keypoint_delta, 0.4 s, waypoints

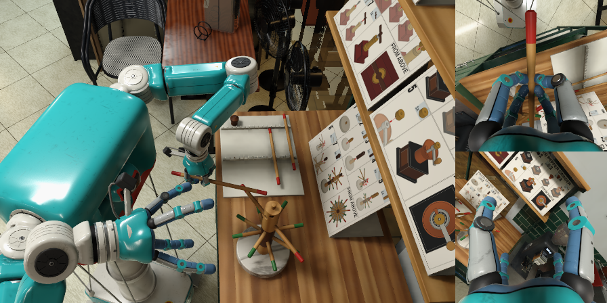R -37 564 282, 92 24 31, 30 8 -95, 126, tips 0 -73 123, 72 0 123, 0 72 123, -72 0 123. L -56 940 623, 5 100 5, -49 -2 87, 13, tips 0 14 123, 13 0 122, 0 -13 122, -14 0 122. Base. Camera 2054, 2 79 61, 100 -2 0

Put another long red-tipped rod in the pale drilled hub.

R500500500 L467499444496502478485501503t500485492i480501488m500520488r520501487 B500500500
